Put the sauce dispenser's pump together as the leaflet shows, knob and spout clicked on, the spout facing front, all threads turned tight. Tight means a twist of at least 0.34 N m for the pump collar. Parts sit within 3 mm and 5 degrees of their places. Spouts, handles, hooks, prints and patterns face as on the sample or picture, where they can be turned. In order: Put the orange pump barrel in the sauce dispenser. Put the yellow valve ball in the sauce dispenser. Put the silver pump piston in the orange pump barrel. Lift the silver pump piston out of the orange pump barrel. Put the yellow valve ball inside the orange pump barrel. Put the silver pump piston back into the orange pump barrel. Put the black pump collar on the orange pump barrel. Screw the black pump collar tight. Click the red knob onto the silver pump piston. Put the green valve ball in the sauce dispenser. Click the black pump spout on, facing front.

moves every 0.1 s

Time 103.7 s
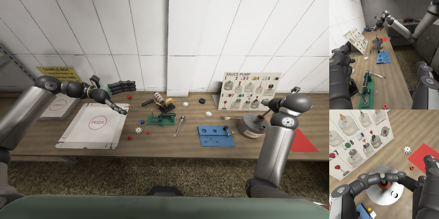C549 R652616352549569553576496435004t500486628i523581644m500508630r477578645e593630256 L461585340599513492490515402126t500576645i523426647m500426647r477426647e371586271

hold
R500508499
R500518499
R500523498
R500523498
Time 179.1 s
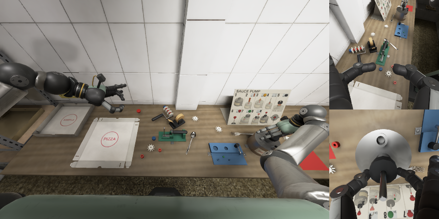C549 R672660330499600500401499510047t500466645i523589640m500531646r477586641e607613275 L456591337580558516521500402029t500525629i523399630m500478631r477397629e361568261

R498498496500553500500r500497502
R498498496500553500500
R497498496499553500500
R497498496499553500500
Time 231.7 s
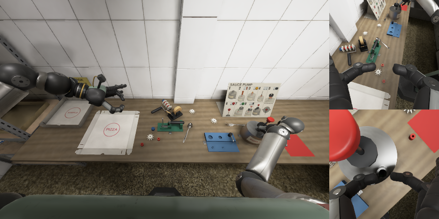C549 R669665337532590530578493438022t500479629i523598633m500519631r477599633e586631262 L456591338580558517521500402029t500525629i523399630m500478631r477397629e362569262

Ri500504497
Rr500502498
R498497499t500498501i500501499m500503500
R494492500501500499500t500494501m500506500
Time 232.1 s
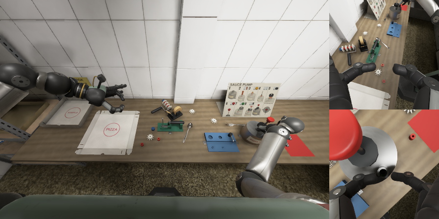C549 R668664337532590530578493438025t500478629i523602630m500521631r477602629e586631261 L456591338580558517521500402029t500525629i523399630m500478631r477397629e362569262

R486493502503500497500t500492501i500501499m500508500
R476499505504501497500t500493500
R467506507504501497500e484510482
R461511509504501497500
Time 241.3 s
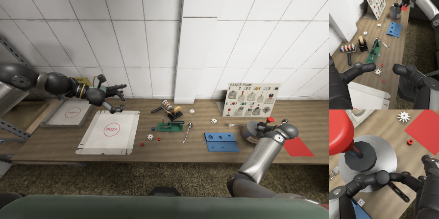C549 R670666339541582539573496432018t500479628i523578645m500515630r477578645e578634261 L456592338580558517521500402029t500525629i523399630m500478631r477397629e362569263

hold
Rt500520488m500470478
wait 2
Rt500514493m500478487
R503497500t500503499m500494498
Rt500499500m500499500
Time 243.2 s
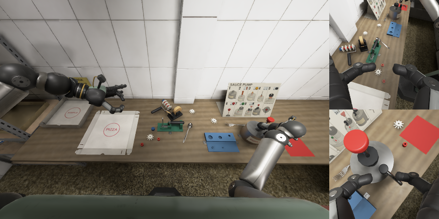C549 R666653335545580540570497428040t500470628i523600631m500528631r477600631e577636253 L456592338580558516521500402029t500525629i523399630m500478631r477397629e361568262

R474486479505507497500
R479490484503505498500
R486494489502503499500
R494498494
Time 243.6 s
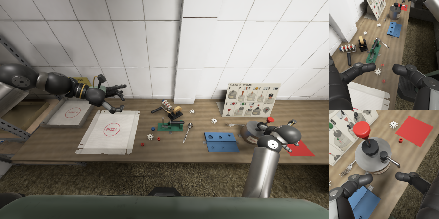C549 R655647327552575541562500422040t500470629i523603629m500528631r477603629e578638238 L456592338580558517521500402029t500525629i523399630m500478631r477397629e362569263

hold
hold
hold
hold
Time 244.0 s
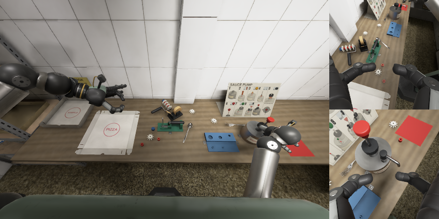C549 R655647326552575541562500422039t500471629i523603629m500528631r477603629e578638237 L456592338580558517521500402029t500525629i523399630m500478631r477397629e362569262

hold
hold
hold
R500500499
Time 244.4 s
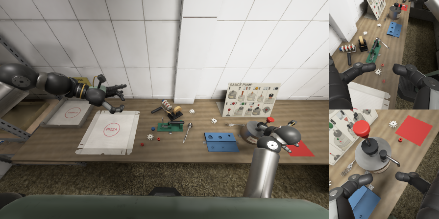C549 R655647326552575541562500422039t500471629i523603629m500528631r477603629e578638238 L456592338580558517521500402029t500525629i523399630m500478631r477397629e362569262

hold
hold
hold
hold
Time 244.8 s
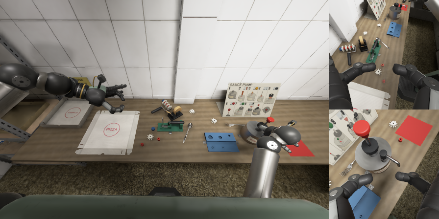C549 R655647326552575541562500422039t500471629i523603629m500528631r477603629e578638237 L456592338580558517521500402029t500525629i523399630m500478631r477397629e362569262

done
